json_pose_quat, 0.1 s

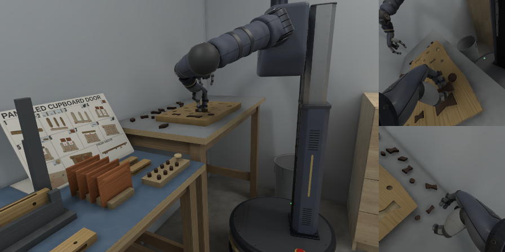R 470 -385 973, 0 0 -100, 100 0 0, 50, tips 15 14 124, 23 80 125, 6 79 125, -10 40 66, -21 39 60. L 379 100 905, -2 -6 -100, 27 96 -6, 11, tips 15 -33 124, 24 -58 125, 7 -58 125, -10 -42 57, -22 -41 52. Base. Camera 92 1173 1133, 30 -91 -27, -95 -30 -5
{"right": {"position": [0.470, -0.385, 0.973], "rotation": [0.001, -0.706, -0.708, -0.001], "gripper": 0.050, "thumb": [0.015, 0.014, 0.124], "index": [0.023, 0.080, 0.125], "middle": [0.006, 0.079, 0.125], "ring": [-0.010, 0.040, 0.066], "little": [-0.021, 0.039, 0.060]}, "left": {"position": [0.379, 0.100, 0.905], "rotation": [0.004, -0.137, -0.990, 0.030], "gripper": 0.011, "thumb": [0.015, -0.033, 0.124], "index": [0.024, -0.058, 0.125], "middle": [0.007, -0.058, 0.125], "ring": [-0.010, -0.042, 0.057], "little": [-0.022, -0.041, 0.052]}, "base": [0.000, 0.000, 0.000]}

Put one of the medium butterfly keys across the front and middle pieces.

{"right": {"position": [0.470, -0.385, 0.972], "thumb": [0.015, 0.015, 0.124], "middle": [0.006, 0.079, 0.126], "ring": [-0.010, 0.040, 0.067]}, "left": {"position": [0.382, 0.048, 0.905], "rotation": [0.004, -0.133, -0.991, 0.030], "gripper": 0.000, "thumb": [0.016, -0.045, 0.120], "index": [0.023, -0.052, 0.123], "middle": [0.006, -0.053, 0.123], "ring": [-0.011, -0.043, 0.056], "little": [-0.021, -0.041, 0.052]}}
